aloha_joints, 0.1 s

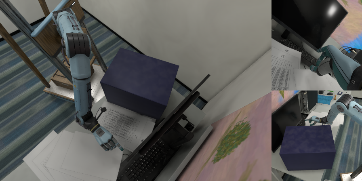R joints 42 66 -21 92 -32 -66 29, 753 -635 88, 60 -28 -75, 69 -31 66, 35, tips 21 25 125, 21 106 124, 5 45 116, -11 44 112, -23 46 102. Torso joints 629. Camera 878 -707 946, -13 45 -89, 95 30 2
[0.740, 1.145, -0.362, 1.605, -0.553, -1.158, 0.499, 0.36, 0.021, 0.025, 0.125, 0.021, 0.106, 0.124, 0.005, 0.045, 0.116, -0.011, 0.044, 0.112, -0.023, 0.046, 0.102, 0.629]

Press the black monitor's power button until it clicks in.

[0.739, 1.156, -0.363, 1.593, -0.547, -1.156, 0.498, 0.37, 0.020, 0.025, 0.124, 0.021, 0.106, 0.124, 0.005, 0.045, 0.116, -0.011, 0.043, 0.112, -0.022, 0.047, 0.103, 0.629]
